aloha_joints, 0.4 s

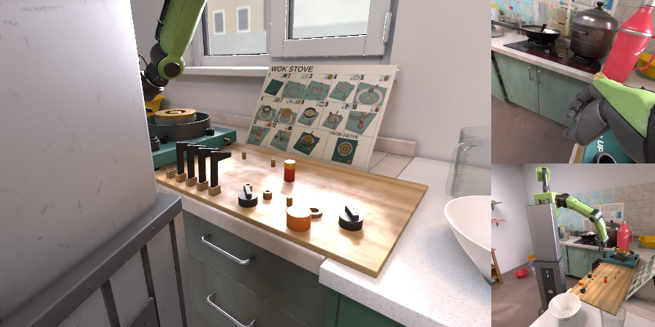R joints -50 56 79 19 83, 219 -465 922, 15 37 -92, 95 -30 4, 19, tips 15 30 125, 24 64 126, 6 64 126, -10 41 66. Torso joints 931. Base. Camera -321 99 1097, 31 -88 -35, -95 -32 -2
[-0.870, 0.978, 1.387, 0.323, 1.454, 0.20, 0.015, 0.030, 0.125, 0.024, 0.064, 0.126, 0.006, 0.064, 0.126, -0.010, 0.041, 0.066, 0.931, 0.000, 0.000, 0.000]

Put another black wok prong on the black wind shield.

[-0.969, 0.941, 1.121, 0.796, 1.482, 0.20, 0.015, 0.030, 0.125, 0.024, 0.064, 0.126, 0.006, 0.064, 0.125, -0.010, 0.041, 0.066, 0.931, 0.000, 0.000, 0.000]
